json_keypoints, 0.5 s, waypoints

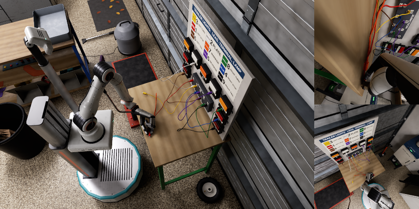R 447 26 16, 6 -87 -50, 100 7 -1, 0, tips 21 52 176, 23 80 178, 9 62 98, -14 57 87, -30 57 79. Base. Camera 557 -707 1564, -2 53 -85, 100 -5 -5
{"arm": {"points": [440.6, 129.5, 75.5, 437.2, 24.9, 15.8, 457.2, 26.3, 15.7], "thumb": [21.1, 52.5, 176.1], "index": [22.9, 80.5, 178.5], "middle": [8.7, 62.5, 98.3], "ring": [-13.7, 57.1, 87.3], "little": [-29.6, 56.7, 78.6]}, "base": [0.0, 0.0, 0.000]}

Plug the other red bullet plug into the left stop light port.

{"arm": {"points": [452.3, 138.8, 135.9, 447.7, 34.6, 75.8, 467.7, 35.7, 75.7], "thumb": [22.1, 62.3, 173.3], "index": [24.2, 68.3, 174.6], "middle": [8.8, 62.7, 90.8], "ring": [-14.6, 58.7, 79.8], "little": [-30.0, 58.7, 72.7]}, "base": [-0.1, 0.5, 0.000]}
